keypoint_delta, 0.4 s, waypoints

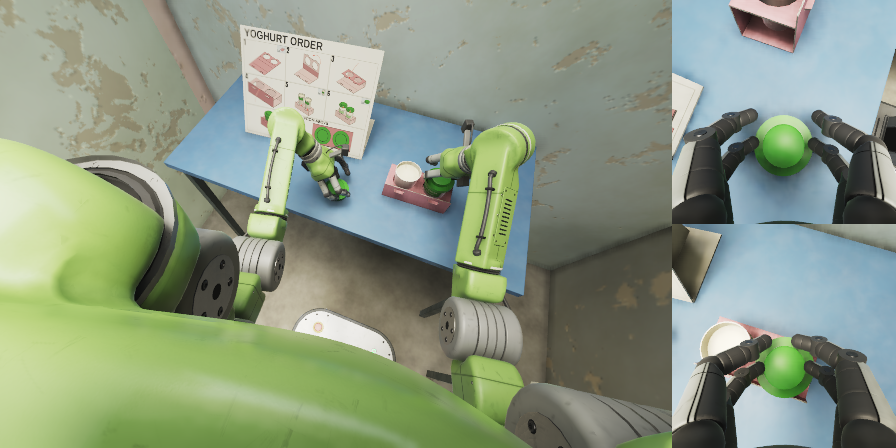R 287 556 434, 1 86 50, 100 0 -3, 20, tips 18 -20 144, 18 16 143, -18 31 146, -18 -31 146. L 16 637 444, 50 87 -1, -3 0 -100, 59, tips 19 38 146, 18 -37 146, -18 -38 146, -18 38 147. Base. Camera 671, 0 90 44, 100 0 0

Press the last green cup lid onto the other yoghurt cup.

R500512502504500500495500500t500500500i500500500m500484496r500516496 L500499499500501496500501505t500500500i500500500m500499500r500500500 B500500500
